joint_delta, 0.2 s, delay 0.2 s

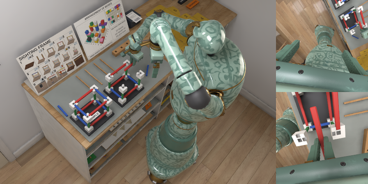R joints 57 54 -62 121 114 -122 57, 370 -245 234, 0 -1 -100, 72 -70 1, 11. L joints 151 25 -101 84 -93 141 -172, 326 123 674, 0 0 -100, 0 -100 0, 110. Torso joints 495. Base. Camera 508 889 1612, -10 -55 -83, -100 5 9

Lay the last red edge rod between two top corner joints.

R548357430472502465647489 L498501502503501497505500 T501
